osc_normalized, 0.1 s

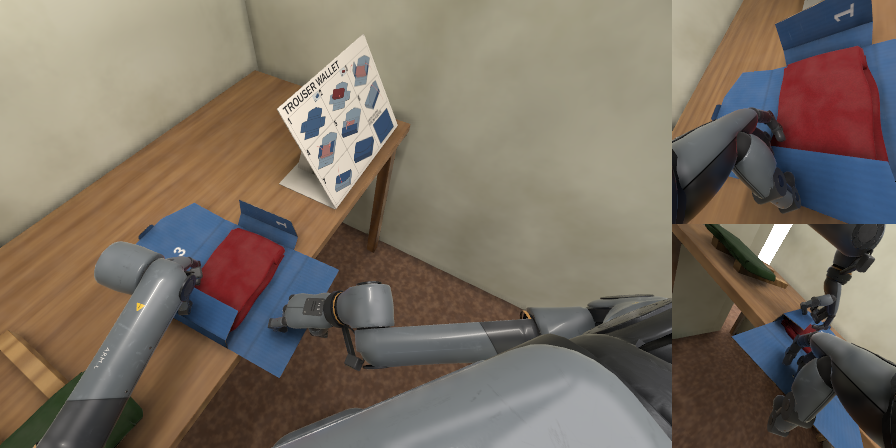R 353 -25 1, 10 15 -98, 51 84 18, 29, tips 17 15 108, 27 77 109, 6 44 75, -13 40 66. L 493 175 31, -28 3 -96, -95 11 28, 29, tips 17 -15 108, 27 -77 109, 6 -44 75, -13 -41 67. Base. Camera 117 -25 689, 55 -20 -81, -34 -94 0

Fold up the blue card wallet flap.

[-0.001, -0.004, -0.004, 0.000, 0.000, 0.000, 0.39, 0.000, 0.000, 0.000, 0.000, 0.000, 0.000, 0.000, 0.000, 0.000, 0.000, 0.000, 0.000, 0.000, 0.000, 0.000, 0.000, 0.000, 0.000, 0.36, 0.000, 0.000, 0.000, 0.000, 0.000, 0.000, 0.000, 0.000, -0.007, 0.000, 0.000, 0.000, 0.000, 0.000, 0.000]
